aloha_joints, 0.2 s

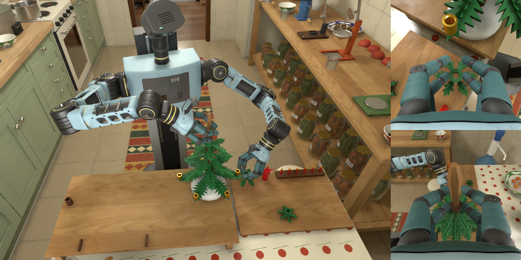R joints 101 32 -78 99 112 -51 78, 479 83 355, 16 81 -56, 98 -20 0, 15, tips 19 -16 131, 19 16 131, -19 16 131, -19 -16 131. L joints 16 54 -11 107 90 -78 41, 476 231 91, 21 -63 -74, -95 -32 0, 19, tips 19 17 131, 19 -17 131, -19 -19 131, -19 19 131. Torso joints 598. Base. Camera 1089 -117 948, -72 18 -67, 26 97 -2
[0.274, 0.951, -0.195, 1.874, 1.575, -1.358, 0.721, 0.17, 0.019, 0.017, 0.131, 0.019, -0.017, 0.131, -0.019, -0.019, 0.131, -0.019, 0.019, 0.131, 1.760, 0.563, -1.357, 1.723, 1.958, -0.889, 1.364, 0.14, 0.019, -0.016, 0.131, 0.019, 0.016, 0.131, -0.019, 0.016, 0.131, -0.019, -0.016, 0.131, 0.598, 0.000, 0.000, 0.000]

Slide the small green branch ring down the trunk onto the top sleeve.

[0.261, 0.972, -0.171, 1.910, 1.592, -1.365, 0.746, 0.17, 0.019, 0.017, 0.131, 0.019, -0.018, 0.131, -0.019, -0.013, 0.130, -0.019, 0.013, 0.130, 1.760, 0.564, -1.357, 1.724, 1.958, -0.889, 1.365, 0.47, 0.019, -0.040, 0.131, 0.019, 0.040, 0.131, -0.019, 0.029, 0.129, -0.019, -0.030, 0.130, 0.599, 0.000, 0.000, 0.000]
